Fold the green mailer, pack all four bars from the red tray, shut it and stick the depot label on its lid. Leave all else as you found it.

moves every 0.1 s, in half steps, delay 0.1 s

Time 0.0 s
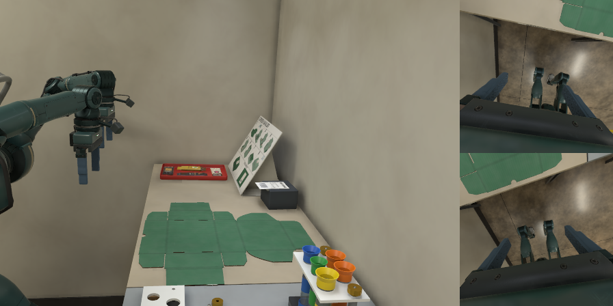C514 R408587509500600499506499400110e377543441 L398580582501600500507500400110e340541628

hold
R500498500 L500498500
R500490500e500490500 L500490500e500490500
R500478500e500478500 L500478500e500478500
R500468500e500466500 L500468500e500466500
R500460500e500460500 L500460500e500460500
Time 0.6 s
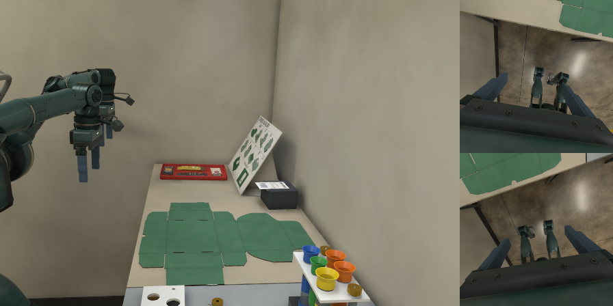C514 R408584509500600499506499400110e377541441 L398577582501600500507500400110e340538628

R500452500e500456502 L500452500e500456498
R500446500e500456502 L500446500e500456498
R500450500e500456502 L500450500e500456498
R500456500e500456500 L500456500e500456500
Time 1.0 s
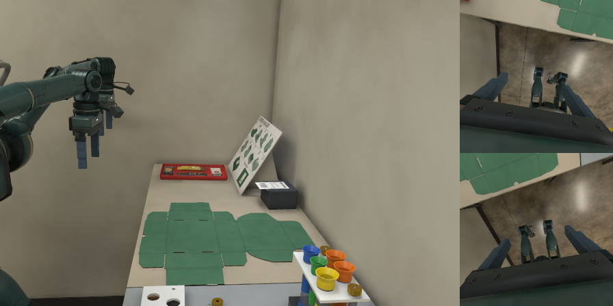C514 R408573509500600500506500400110e377530442 L398566582501600500507500400110e340527627

R500460500e500456500 L500460500e500456500
R500458500e500456500 L500458500e500458500
R500456500e500458500 L500456500e500458500
R500458500e500458500 L500458500e500458500
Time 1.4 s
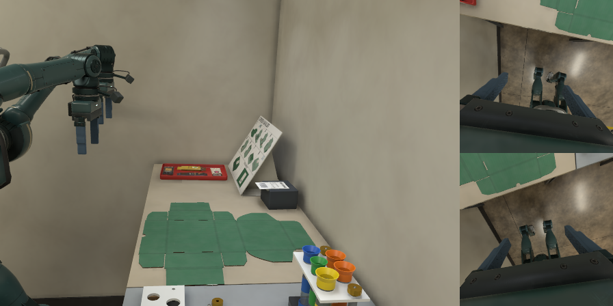C514 R408564509500600499506499400110e377521442 L398557582501600500507500400110e340518627

R500462500e500458500 L500460500e500458500
R500460500e500458500 L500460500e500458500
R500458500e500458500 L500460500e500458500
R500458500e500458500 L500458500e500458500
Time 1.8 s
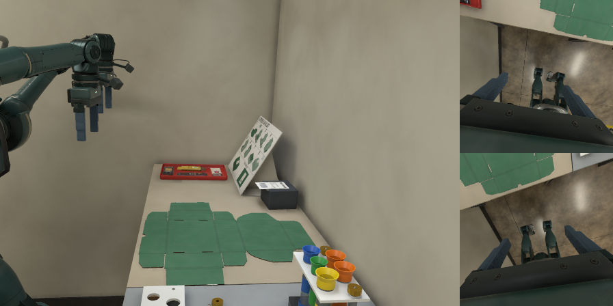C514 R408557509500600499506499400110e377514442 L398550582501600500507500400110e340512627

R500458500e500458500 L500456500e500458500
R500456500e500458500 L500456500e500458500
R500456500e500458500 L500458500e500458500
R500460500e500458500 L500460500e500458500
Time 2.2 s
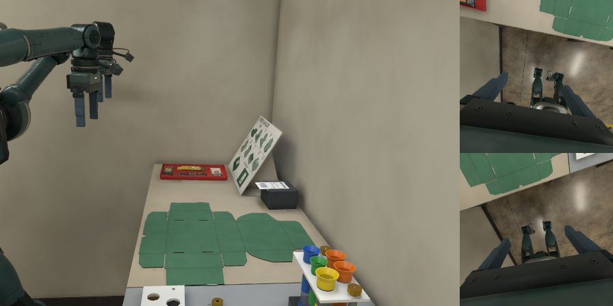C514 R408546509500600499506499400110e376503442 L398539582501600500507500400110e340501627

R500460500e500458500 L500460500e500458500
R500460500e500460500 L500460500e500458500
R500460500e500460500 L500460500e500460500
R500460500e500460500 L500460500e500460500
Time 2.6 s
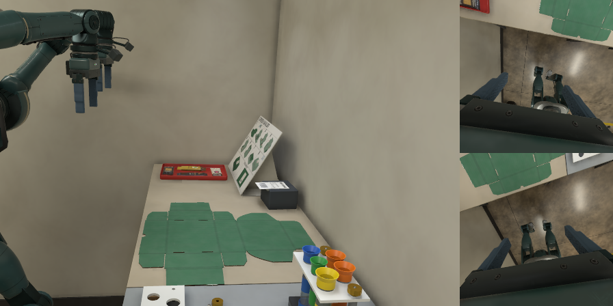C514 R408539509500600499506499400110e377497442 L398532582501600500507500400110e340494627

R500464500e502460498 L500464500e502460502
R500472500e503462496 L500472500e501462504
R500484500e502474498 L500482500e499474504
R500494500
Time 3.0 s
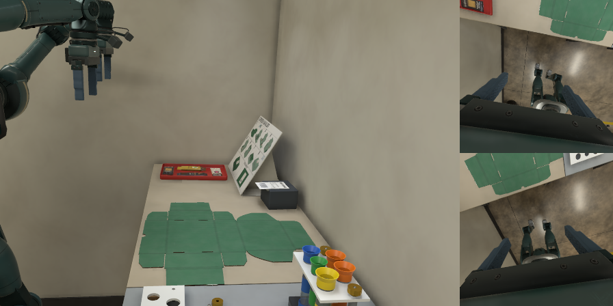C514 R408531509500600499506499400110e377487441 L398524582501600500507500400110e340485628

R500498500
hold
hold
hold
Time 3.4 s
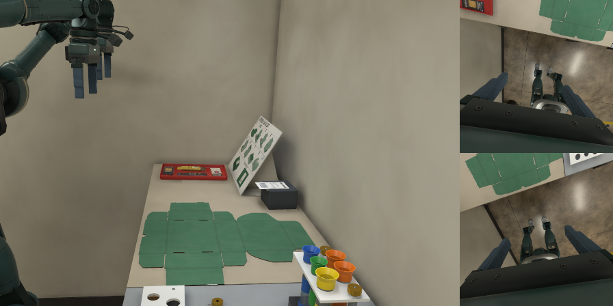C514 R408531509500600499506499400110e377487441 L398524582501600500507500400110e340485628

hold
L502500500
L508502500499502496500
L515504497498504491500
L523506496498508489500
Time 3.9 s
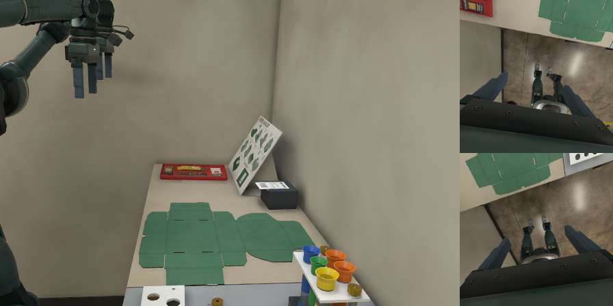C514 R408531509500600499506499400110e377487441 L399524582503600500506500400110e340485628

L529508497497510485500
L538508495496512481500e499504506
L546508495496514477500e497504504
L552508494497518473500e501506506
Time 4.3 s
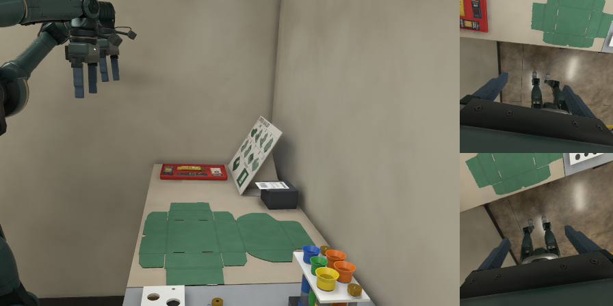C514 R408531509500600499506499400110e377487441 L407526581516599496496497400110e340486629

L558506493498522469500e502512511
L563502490497524465500e500512512
L567498488500528459500e500514512
L570492487502532456500e500514512
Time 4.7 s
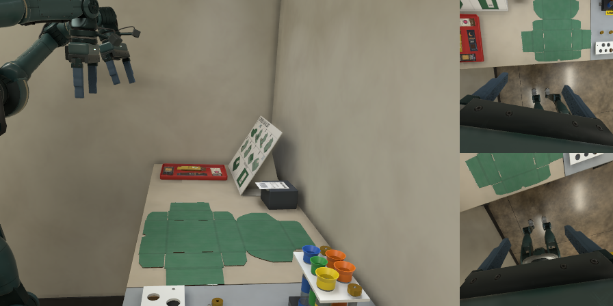C514 R408531509500600499506499400110e377487441 L418527579535593491481498402110e341488630

L570486483503534452500e501518515
L573480481506538448500e501518515
L569470479511540443500e501518515
L564460474516544438500e501520515
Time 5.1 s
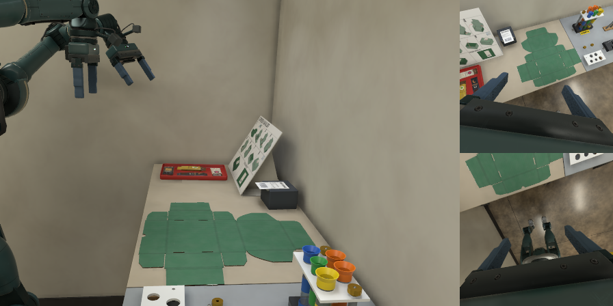C514 R408531509500600499506499400110e377487441 L433523576562576482458513410110e341491633

L559450469521548433500e501520515
L550442463530552428500e504520513
L537432454537554422500e504520513
L521428445547556415500e506522511
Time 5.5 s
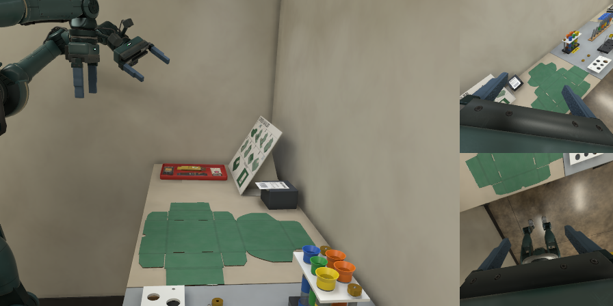C514 R408531509500600499506499400110e377487441 L445513569583545467445553435110e342495636

L503428442554556411500e506520509
L486436436558554407500e506520509
L468448433562552408500e509518508
L452462430564550408500e509518506
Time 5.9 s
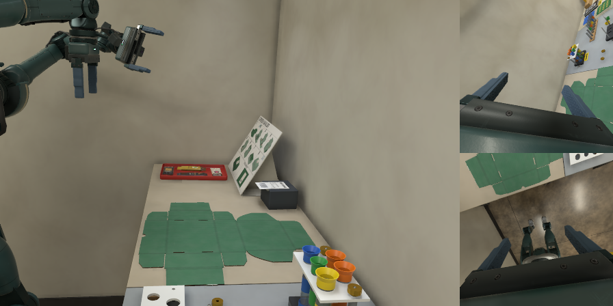C514 R408531509500600499506499400110e377487441 L445499556582509443479596484110e343499637

L440478429564548408500e509516506
L430498432564548408500e511518504
L420518438564550408500e511518504
L417540445564550408500
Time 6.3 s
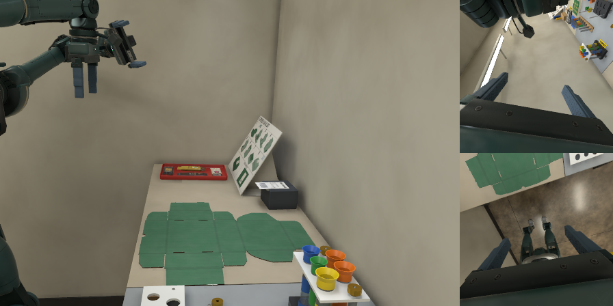C514 R408531509500600499506499400110e377487441 L429497540553496415552580529110e346503639

L415556455564552410500
L415574467561552414500
L418590482561554416500e510516502
L425600498560556420500e509518504
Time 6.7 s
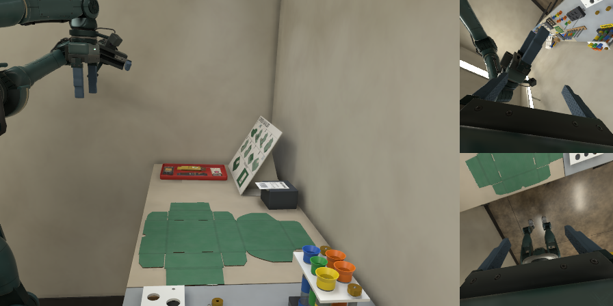C514 R408531509500600499506499400110e377487441 L414509533524511404593526526110e347505639

L436606514557556425500e510514500
L446610528556556431500e508512502
L456610540555558437500e508512502
L467606553554556443500e508512502
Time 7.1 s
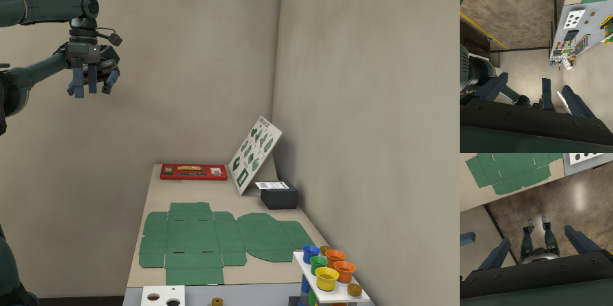C514 R408531509500600499506499400110e377487441 L401531537500545411594471485110e349509640

L478600563553554449500e506512501
L484590570551552455500e506510501
L492582576550550461500e506510501
L499570577547548466500e506510501
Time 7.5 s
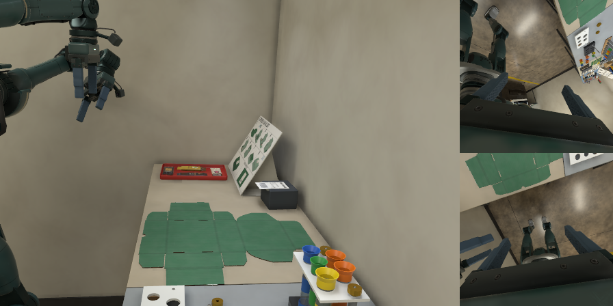C514 R408531509500600499506499400110e377487441 L396552550492576436566456439110e350511641

L506560576544544470500e506510499
L510550575541540475500e504508501
L511540571538534481500e504508501
L512530567536530484500
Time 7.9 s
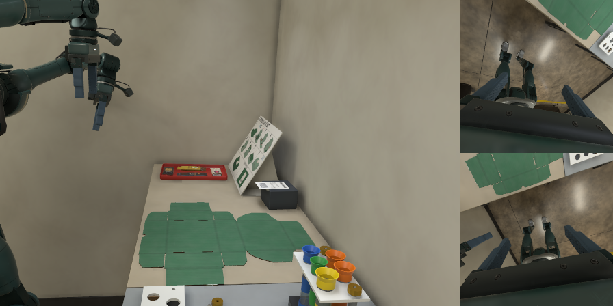C514 R408531509500600499506499400110e377487441 L398564566493594466534470411110e351514641

L511524561533526486500
L510518553529524489500
L510512545526520493500e504506501
L509508538522514494500e504508501
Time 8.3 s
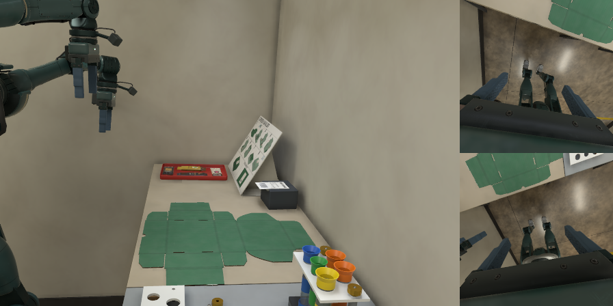C514 R408531509500600499506499400110e377487441 L400568579498599488514489402110e351514641

L507506530515510495500e502506500
L504504521511508496500e500502500
L502502513506506499500
L501502504504502501500
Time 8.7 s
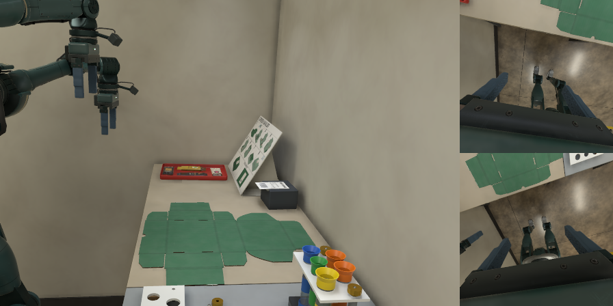C514 R408531509500600499506499400110e377487441 L401569585500600499506499400110e351515641

hold
L500500500
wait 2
B503502499
B511508497
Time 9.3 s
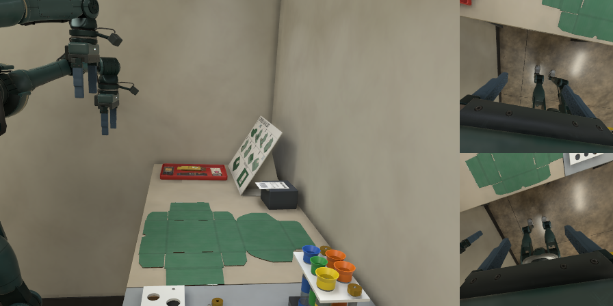C514 R408531509500600499506499400110e377487441 L401569585500600500506500400110e351515641

B521514494
B530521492
B537526490
B543530488
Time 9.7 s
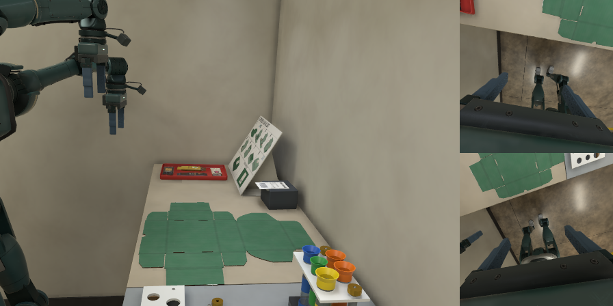C514 R415531513500600500505500400110e383487446 L409569589500600500505500400110e360515646

B548533487
B551535486
B552536485
B551535485
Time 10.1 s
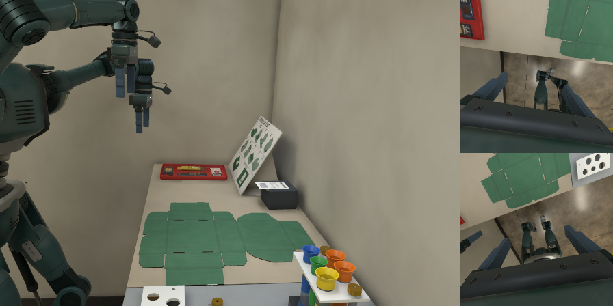C514 R436531525500600499501499400110e403487461 L433569601500600500501500400110e391515662

B548533487
B544530488
B537525490
B530520492
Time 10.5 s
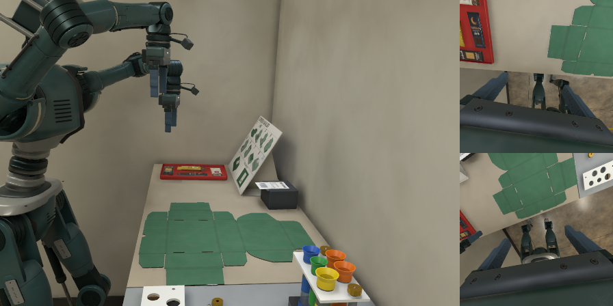C514 R455531535499600499497499400110e419487471 L456570611500600500497500400110e414515672

B521515494
B512508496
hold
hold
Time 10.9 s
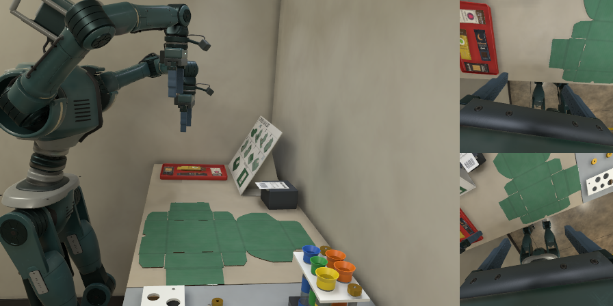C514 R463531538499600499495499400110e424487474 L465570614499600500495500400110e421515675

hold
hold
hold
hold
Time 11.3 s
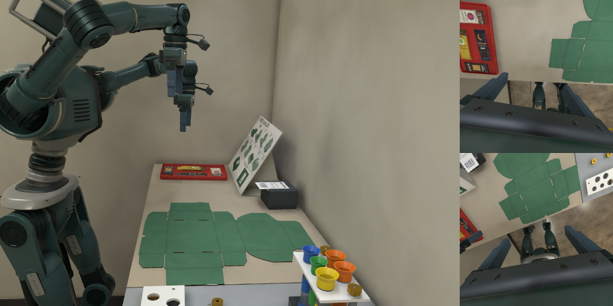C514 R462531538500600499495499400110e424487474 L464569614500600500495500400110e421515675

hold
E499501
E488515
E470538
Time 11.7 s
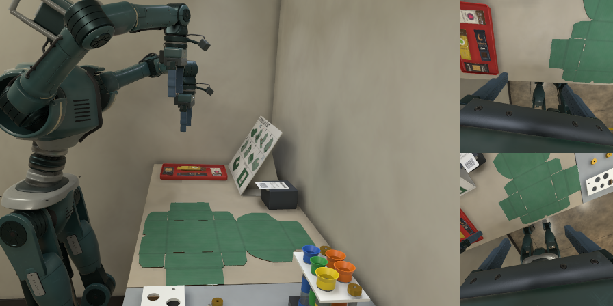C514 R462531538500600499495499400110e424487474 L464569614500600500495500400110e421515675

E454558
E453559
hold
hold
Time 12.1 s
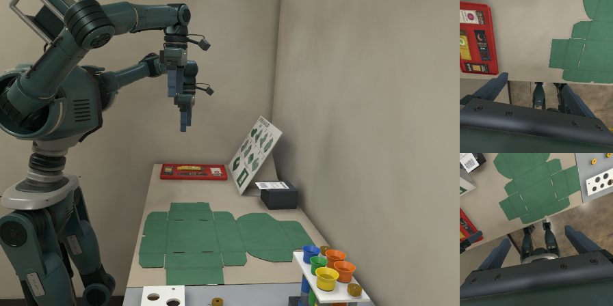C514 R462531538500600499495499400110e424487474 L464569614500600500495500400110e421515675

hold
hold
hold
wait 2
R496546480500522500500 L515528458500496500500
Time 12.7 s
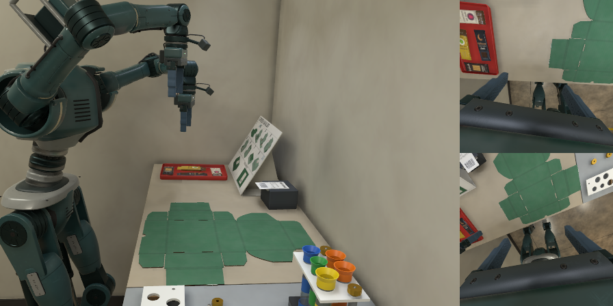C514 R462531538500600499495499400110e424487474 L464569614500600500495500400110e421515675

R491592461500546500496 L530556418500494500500
R490618449502556500500e489528441 L537570395502492500500
R490616449502556498500e485524447 L537568395502492500500
R486614453502556498500e488526453 L535568397500492500500
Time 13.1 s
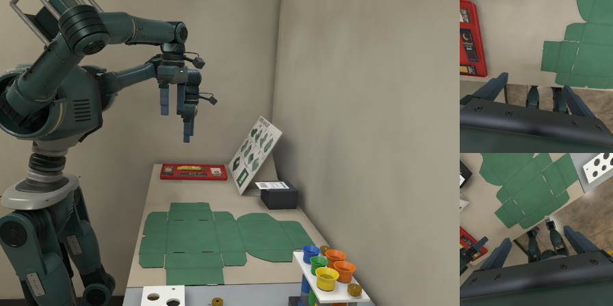C514 R461546531500600500470500405106e423491466 L469579600499600501499501400110e432516665

R486612455502556498497e493530459 L535568397500492500497
R488614453502556500500e495532462 L537568395500492498500
R490614451502556500500e498534468 L537568395500492498500
R488612451500556498500 L537568396500492498500
